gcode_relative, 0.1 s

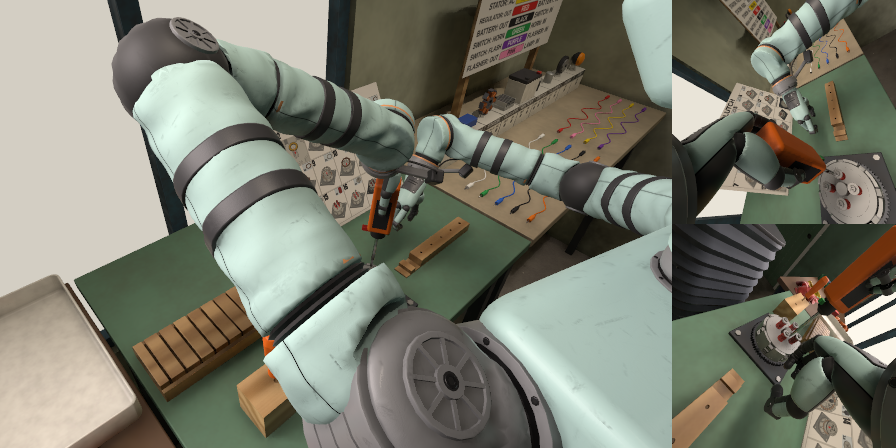R 502 -134 116, 0 0 -100, -39 92 0, 15, tips 14 20 91, 14 59 92, 5 36 62. L 438 -24 258, -1 1 -100, -79 61 2, 36, tips 12 -14 104, 19 -63 105, 5 -63 105. Base. Camera -42 341 709, 66 -37 -65, -45 -89 6

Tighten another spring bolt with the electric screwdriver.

T1 G91 G1 X0.0 Y0.0 Z0.0 A0.0 B0.0 C0.0 S15.6
T2 G91 G1 X0.0 Y0.0 Z0.0 A0.0 B0.0 C0.0 S21.5
